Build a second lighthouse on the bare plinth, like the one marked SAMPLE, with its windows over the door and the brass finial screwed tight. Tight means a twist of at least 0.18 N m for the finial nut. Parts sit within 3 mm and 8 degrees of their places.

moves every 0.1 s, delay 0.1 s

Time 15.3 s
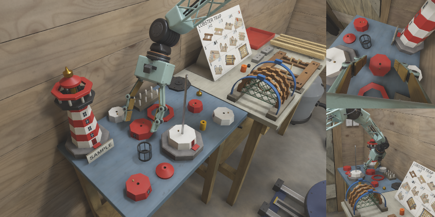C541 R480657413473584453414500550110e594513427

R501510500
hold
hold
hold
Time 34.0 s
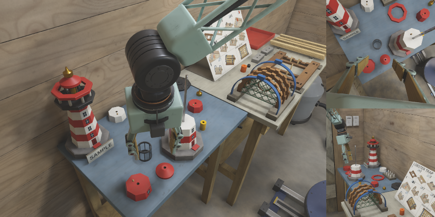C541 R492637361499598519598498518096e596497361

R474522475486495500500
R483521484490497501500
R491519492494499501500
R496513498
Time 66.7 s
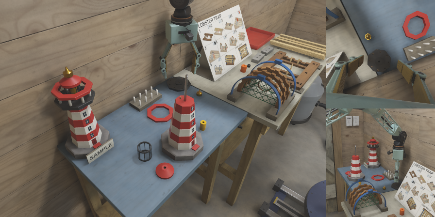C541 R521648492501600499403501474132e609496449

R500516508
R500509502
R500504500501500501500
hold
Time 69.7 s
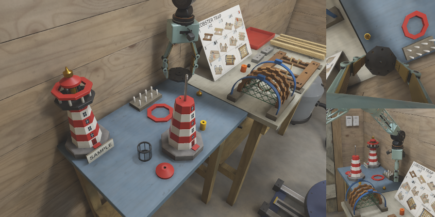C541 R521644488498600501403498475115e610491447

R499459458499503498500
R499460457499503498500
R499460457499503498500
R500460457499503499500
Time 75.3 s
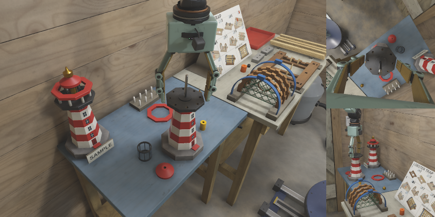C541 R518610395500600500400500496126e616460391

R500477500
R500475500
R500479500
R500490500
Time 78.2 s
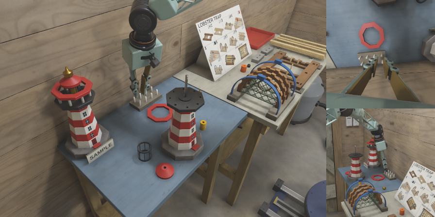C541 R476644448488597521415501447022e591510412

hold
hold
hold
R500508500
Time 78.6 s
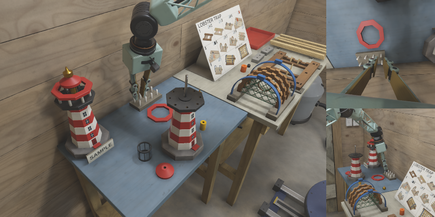C541 R476647448487597522415500447022e591511412

R500515500
R500520500
R500516500
R500510500
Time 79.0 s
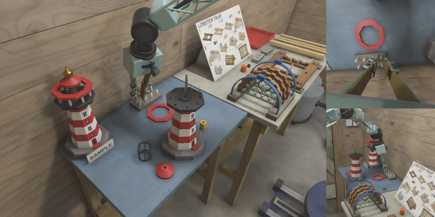C541 R476652448487597522415501447022e590514412

hold
hold
hold
hold
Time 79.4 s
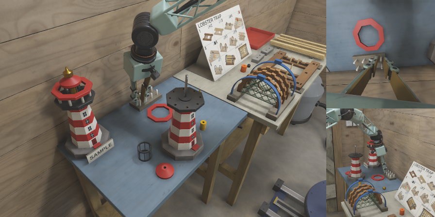C541 R476654448486597522415500447022e589516412

R500500500500500500478
hold
hold
hold
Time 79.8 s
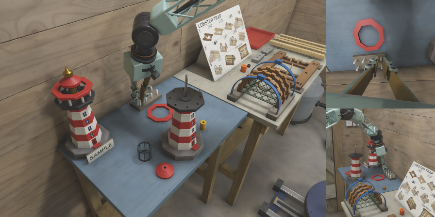C541 R476654448486597522415500447009e589516412

hold
hold
R500499500
R500491500
R500481500
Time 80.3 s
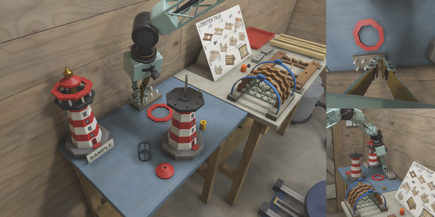C541 R476654448486597522415500447006e589516412

R500463500
R501451499
R508445493
R517449485
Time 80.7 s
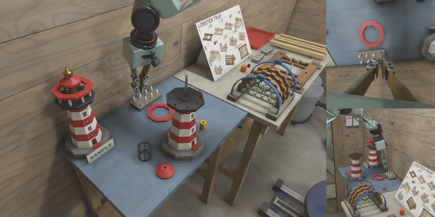C541 R476638448485596522416499446006e592506411

R527456477
R534461471
R537466468
R538467467
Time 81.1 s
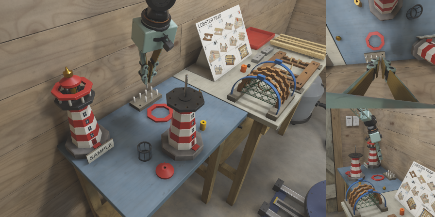C541 R487621438484596523416498446006e601484406

R538467467
R538467466
R538468467
R538468467
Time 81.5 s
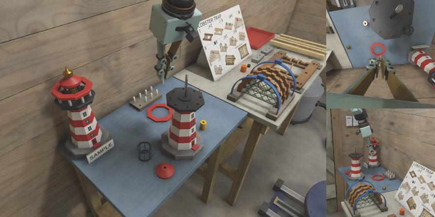C541 R503607425484596523416499446006e614464398

R538468467
R538468467
R538467466
R537469465
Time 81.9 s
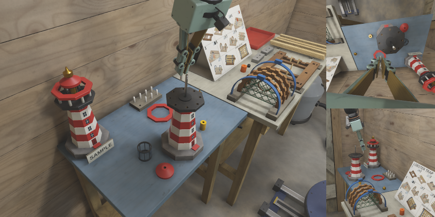C541 R518594411484596523416499446006e627448390

R536472461
R530480459
R513501461
R494522467
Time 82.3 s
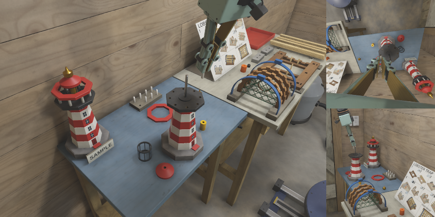C541 R531584395484596523416499446006e640435382

R486534478
R488529487
R494519494
R497514498
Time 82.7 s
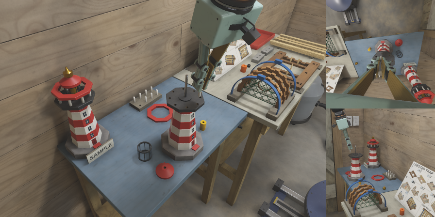C541 R527595387488597523415502447006e633442376

hold
R500501500
hold
hold
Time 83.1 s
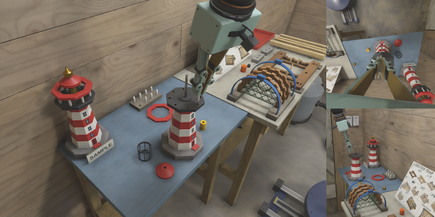C541 R527597387486597522415500447006e632443376

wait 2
R500502500
R500504500
R500505500
R500506500
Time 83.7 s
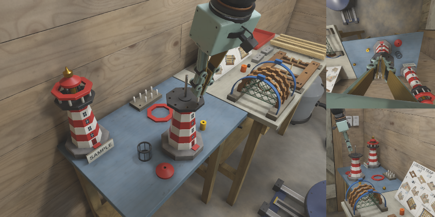C541 R527598387486597522415500447006e631444376

R500506500
R500506500
R501506500
R501506500
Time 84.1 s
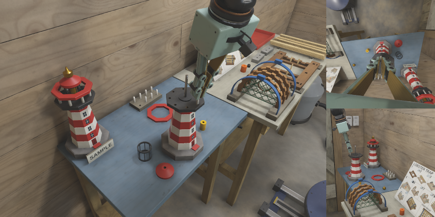C541 R527601387487597522415500447006e630445376

R500506500
hold
hold
R500500500
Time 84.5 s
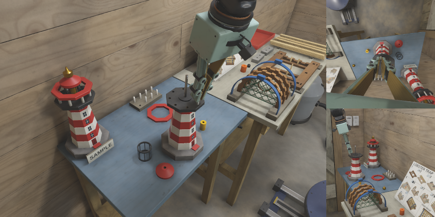C541 R527602387487597522415500447006e629446376

hold
hold
hold
R500500500500500500515
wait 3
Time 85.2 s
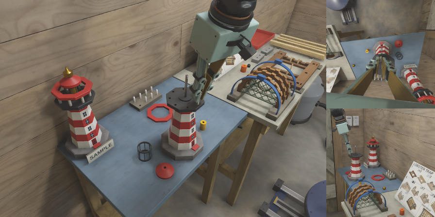C541 R527602387486597522415500447016e629446376

hold
hold
R500496500
R500488500
R501474501
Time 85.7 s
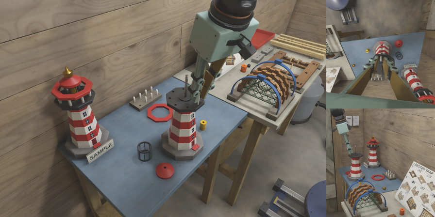C541 R527601387486597522415500447022e629446376

R504459503
R510452510
R518456520
R512478531
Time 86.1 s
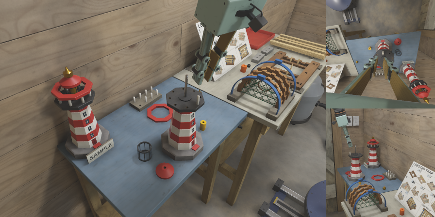C541 R530585389486596522416500446022e637438377

R496505539
R478527542
R470536540
R469536536
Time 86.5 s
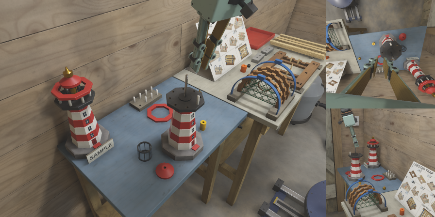C541 R527588405487597521415500447022e638438385

R469537534
R468538534
R468537534
R468537534
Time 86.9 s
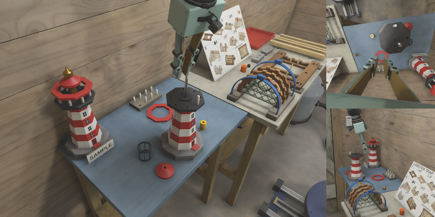C541 R515602419488597521415502447022e623452393

R468538534
R469538534
R468538534501499503500
R468538534
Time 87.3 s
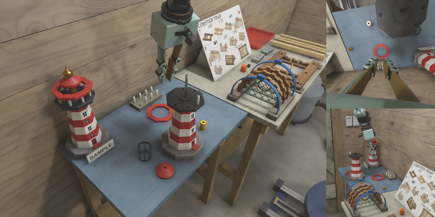C541 R502617433489597521415502447022e611468401

R468538534
R469538533
R471537531
R475534527
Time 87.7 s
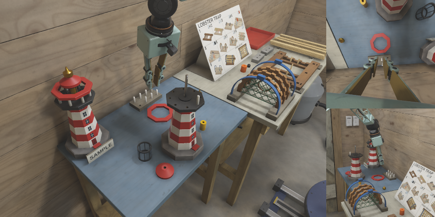C541 R490632447489597521416502446022e600487410

R479531522
R485527515
R492522508
R497515503
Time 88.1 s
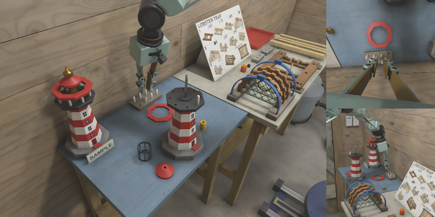C541 R482644455488597521416501446022e594504416

R499507500
hold
hold
hold
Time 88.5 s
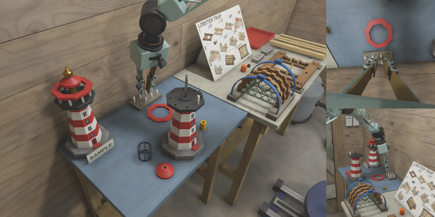C541 R482647455486597522416500446022e593506416

R500509500
R500516500
R500520500
R500516500
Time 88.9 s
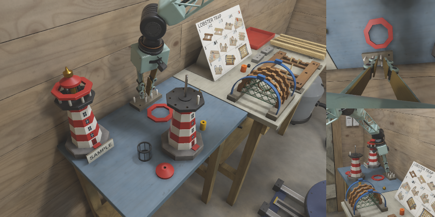C541 R482651455487597522416500446022e593507416

R500509500
hold
hold
hold
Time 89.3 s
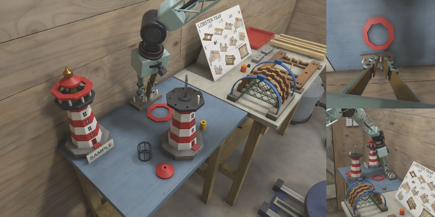C541 R482654455486597522416500446022e592510416

R500500500500500500478
hold
hold
hold
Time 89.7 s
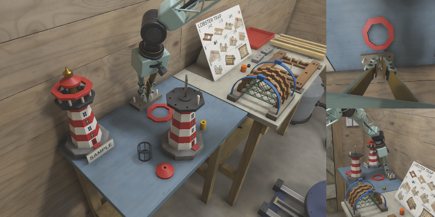C541 R482654455486597522416500446007e592510416

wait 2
R500499500
R500492500
R500481500
R501464498
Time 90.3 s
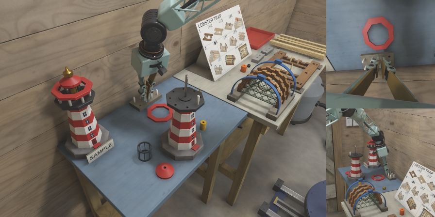C541 R482653455486597522416500446006e592509416

R502452494499498500500
R506449482499494499500
R510455470500490499500
R513461460500488499500
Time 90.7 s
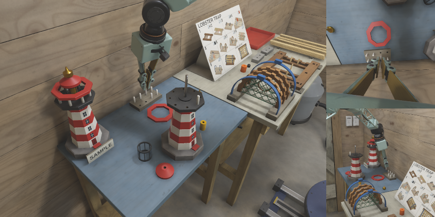C541 R483636452484596521418499443006e597496414

R515463455500486498500
R516465454500485498500
R516466454499485498500
R516465454499486498500
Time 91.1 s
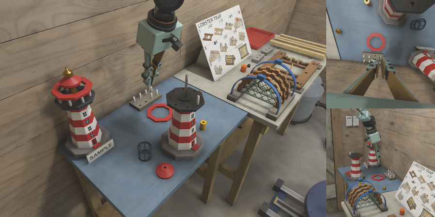C541 R489621435480596519430500428006e605478405

R515465454498485498500
R515466454499485498500
R516466454499485498500
R516466454499485498500
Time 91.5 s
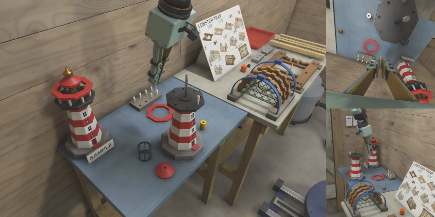C541 R495607416476596515447500415006e614463396

R515466454499485498500
R516466454499485498500
R517467454499484498500
R522471454499482498500
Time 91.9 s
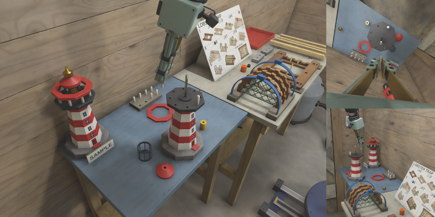C541 R501593397474596510466501406006e624451387

R526478457499480499500
R531500474499480499500
R531521494498482499500
R523532506497487498500
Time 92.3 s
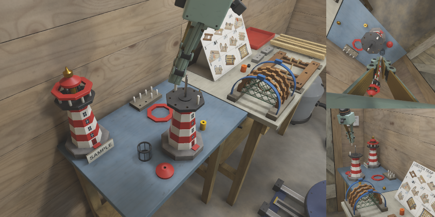C541 R512585381473596505491502400006e634441381

R515527507498493498500
R507520504499497498500
R502515501
R501507500
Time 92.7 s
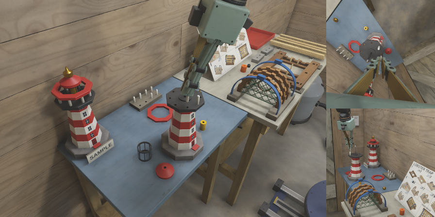C541 R518596383473596499504500400006e634441385

hold
hold
hold
R500501500
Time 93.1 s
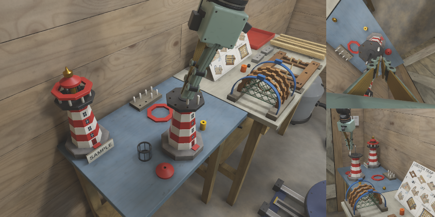C541 R519597383474597499504500400006e633442385

R500504500
R500506500
R500506500
R500505500
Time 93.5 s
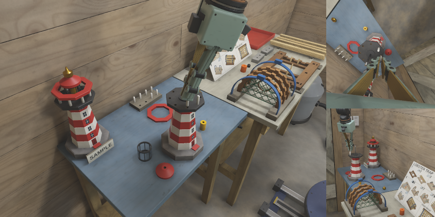C541 R519599383474597499504500400006e632443385

R500505500
R500506500
R500506500
R500505500
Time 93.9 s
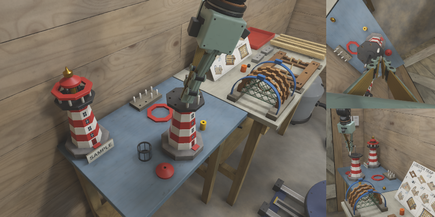C541 R519601383474597499504500400006e631444385

R500503500
hold
hold
R500500500500500500515
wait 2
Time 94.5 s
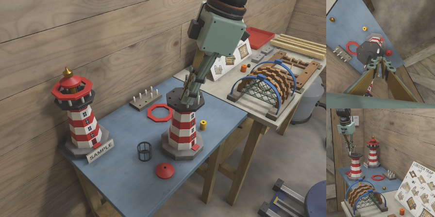C541 R519603383474597499504500400006e631444385

hold
hold
hold
R500496500
R500489500
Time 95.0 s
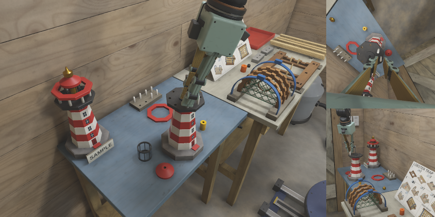C541 R519603383474597499504500400022e631444385

R492481496500499500500
R477476490500497500500
R463483488500495499500
R453495490500493500500
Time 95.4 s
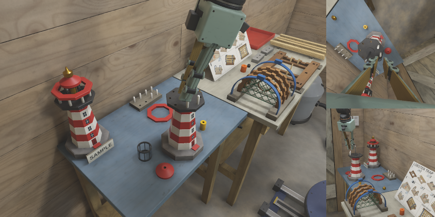C541 R515596382474596498506500400022e632443384

R454510503500492500500
R462521522500491501500
R474527539499491502500
R484528547499492503500
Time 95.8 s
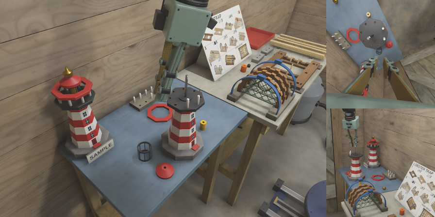C541 R498597383477597497517501401022e620455385

R491528549499492502500
R494528551500493502500
R495528551500494502500
R495528550500494502500
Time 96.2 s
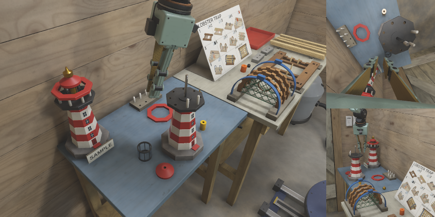C541 R493608402476597493528500404022e613464398

R495528550500493501500
R495528550500493501500
R496528550501494501500
R496527549501494501500
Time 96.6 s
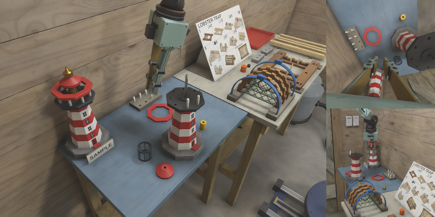C541 R491620423477597490538499407022e609474412

R495527549501494501500
R495527549500494501500
R495527547500494501500
R496526544501494501500
